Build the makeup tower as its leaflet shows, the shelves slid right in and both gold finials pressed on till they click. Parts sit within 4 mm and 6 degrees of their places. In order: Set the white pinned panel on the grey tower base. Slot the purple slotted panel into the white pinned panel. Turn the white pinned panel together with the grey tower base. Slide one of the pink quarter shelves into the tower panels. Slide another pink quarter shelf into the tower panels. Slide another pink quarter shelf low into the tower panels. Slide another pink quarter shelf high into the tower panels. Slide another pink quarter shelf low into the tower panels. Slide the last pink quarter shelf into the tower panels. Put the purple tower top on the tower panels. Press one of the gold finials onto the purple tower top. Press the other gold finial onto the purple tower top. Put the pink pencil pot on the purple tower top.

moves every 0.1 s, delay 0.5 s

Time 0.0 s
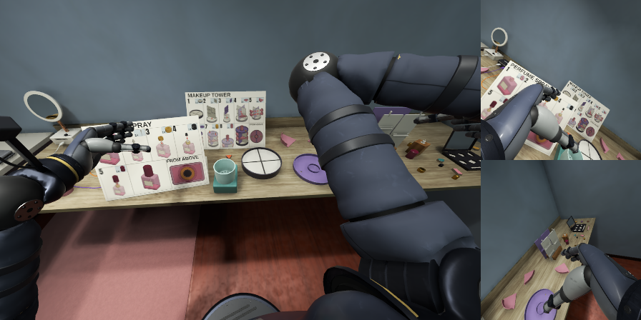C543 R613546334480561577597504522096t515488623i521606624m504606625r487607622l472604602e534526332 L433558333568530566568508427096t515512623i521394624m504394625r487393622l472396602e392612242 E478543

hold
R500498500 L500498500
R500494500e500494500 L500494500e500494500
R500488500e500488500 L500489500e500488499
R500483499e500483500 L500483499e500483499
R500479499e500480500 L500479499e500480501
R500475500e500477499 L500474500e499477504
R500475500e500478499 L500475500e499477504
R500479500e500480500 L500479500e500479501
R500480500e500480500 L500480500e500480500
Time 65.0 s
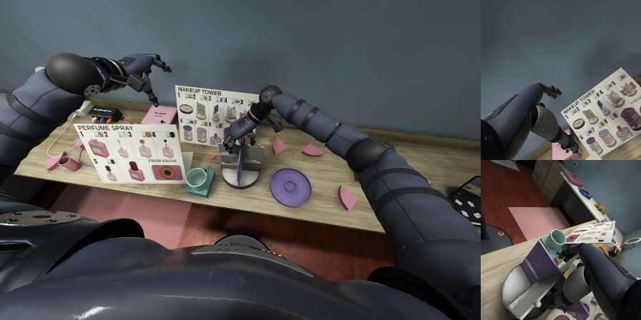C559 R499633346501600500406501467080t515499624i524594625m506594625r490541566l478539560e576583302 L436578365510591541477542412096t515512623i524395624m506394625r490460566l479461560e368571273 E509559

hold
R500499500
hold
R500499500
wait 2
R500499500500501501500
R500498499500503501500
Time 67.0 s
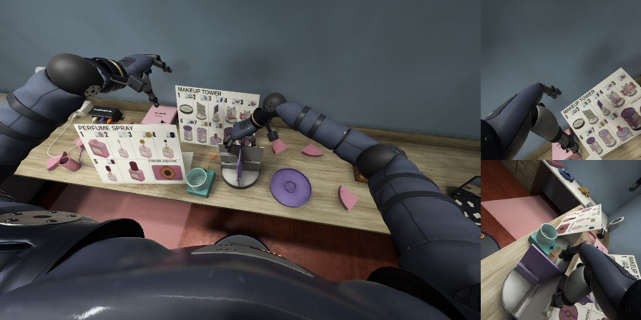C559 R499633345499600500400499498081t509499624i524594625m509596625r490541566l478539560e585585298 L436578365511591541477542412096t515512623i524395624m506394625r490460566l479461560e368571273 E509559

R503500500500516500500
R503500500500516500500t510502500
R502500500500516501500m497499500
R503499500501516500500t508502501
R503499500501516500500m497499501
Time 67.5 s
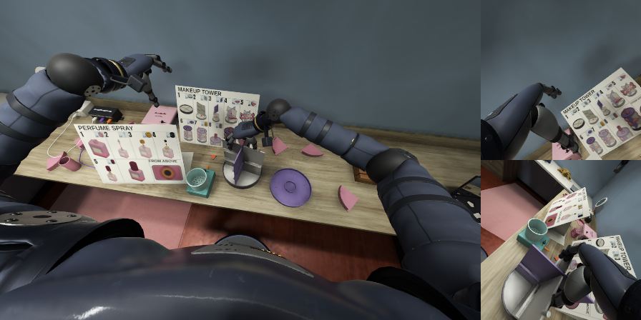C559 R501633345500600500403500525081t512498624i524594625m507595625r490541566l478539560e590585296 L436578365511591541477542412096t515512623i524395624m506394625r490460566l479461560e368571273 E509559

R503500500500516500500
R503500500500516500500
R503500500500516500500m498498500
R503500500500516500500
R503500499500516500500
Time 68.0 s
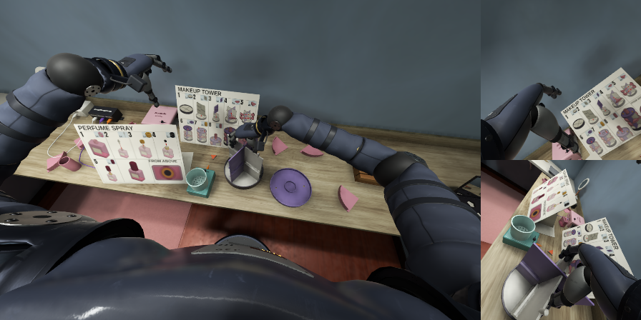C559 R502633345500600500413500550080t516499624i524594625m506594625r490541566l478539560e593586293 L436578365511591541477542412096t515512623i524395624m506394625r490460566l479461560e368571273 E509559

R502500499500516500500
R502500500500516500500t506501500
R502500500500514500500m498498500
R502500500500512499500
R502500500500509499500t505502500
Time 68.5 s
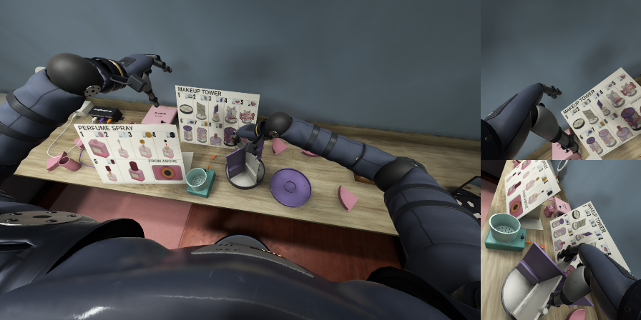C559 R504633345499600500430500572080t516499625i524594625m506595625r490541566l478539560e593589291 L436578365511591541477542412096t515512623i524395624m506394625r490460566l479461560e368571273 E509559

R501500500500507500500e499500501
Rt505502501m498498500
R501500500
Rm498497500
hold
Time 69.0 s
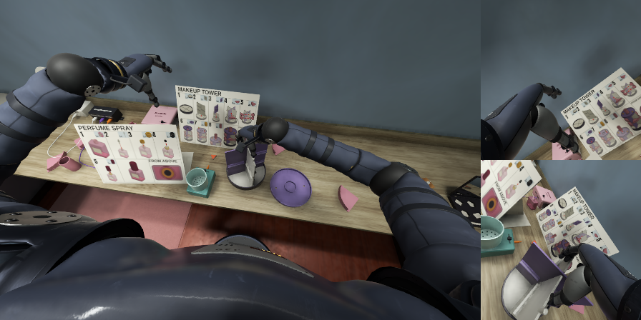C559 R505633345500600500449500586080t516499624i524594625m506594625r490541566l478539560e591592291 L436578365511591541477542412096t515512623i524395624m506394625r490460566l479461560e368571273 E509559

hold
Rt507502500m497497500
hold
R501501500
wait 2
R501499500500497500500t508498501i500504500m497500500
R501498500500492500500t508495501i500507500m496504500
R501494499500491500500t506494500m497505500
R501489499500491500500t503495499m498505500
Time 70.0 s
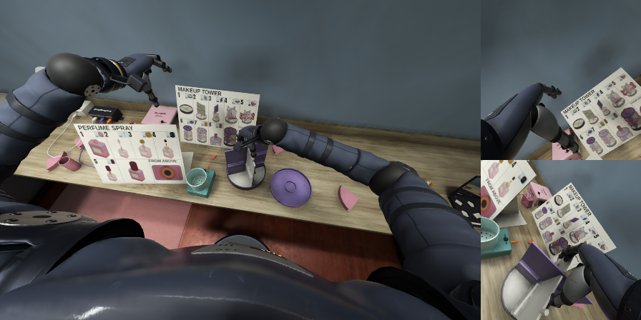C559 R505633345499600500451500587080t515499624i524594625m507595625r490541566l478539560e591591291 L436578365511591541477542412096t515512623i524395624m506394625r490460566l479461560e368571273 E509559

R500480500t500497499m499504500
R499472500t495499500m502501500
R499467499500500500500t494500500m503500500
R499467499t495501500
R500473500
